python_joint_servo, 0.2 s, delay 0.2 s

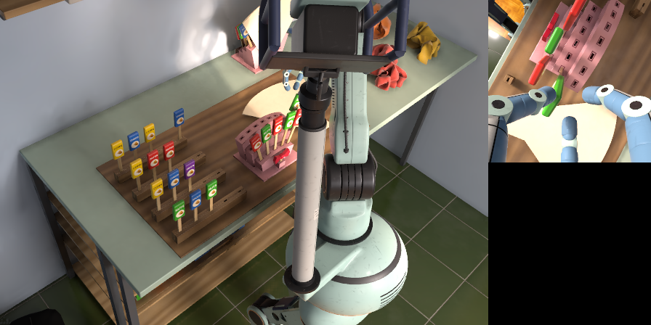R joints 42 23 95 22 74 -53, 366 -241 232, -2 38 -92, 100 2 -2, 34, tips 0 -25 147, 21 12 147, -22 12 147. Torso joints 271. Base. Camera -436 800 1242, 48 -50 -73, -67 -74 6
arm.servo_j([0.732, 0.396, 1.659, 0.378, 1.295, -0.917])
arm.gripper.move(0.034)
arm.move_thumb(0.000, -0.025, 0.147)
arm.move_index(0.021, 0.012, 0.147)
arm.move_middle(-0.022, 0.012, 0.147)
torso.move(0.271)
base.move(0.000, 0.000, 0.000)

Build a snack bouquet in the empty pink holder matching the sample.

arm.servo_j([0.530, 0.303, 1.721, 0.370, 1.212, -0.716])
arm.move_thumb(0.000, -0.026, 0.146)
arm.move_index(0.021, 0.012, 0.146)
arm.move_middle(-0.021, 0.012, 0.146)
